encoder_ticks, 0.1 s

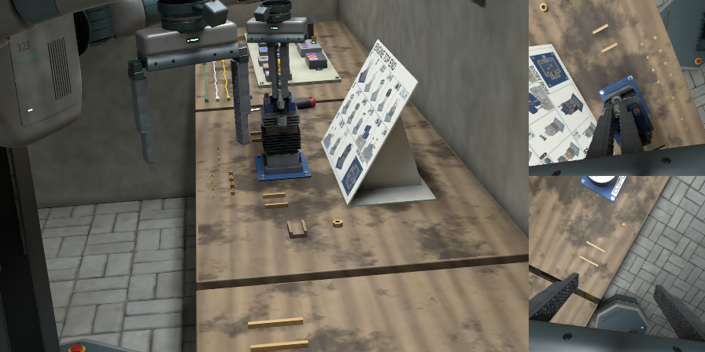R joints 116 36 -107 52 -72 102 -124, 732 -404 348, 0 1 -100, -64 -77 0, 128. L joints 98 59 -84 117 -81 99 161, 520 323 208, 0 1 -100, -98 -20 0, 9. Torso joints 660. Base. Camera 1329 -1380 734, -42 83 -36, 90 43 -6
3371,2453,835,2645,1224,3208,633,128,3158,2717,1088,3378,1124,3177,3876,9,660,0,0,2048

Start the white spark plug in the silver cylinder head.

3371,2453,835,2645,1224,3208,633,128,3148,2718,1083,3384,1111,3170,3878,0,660,0,0,2048
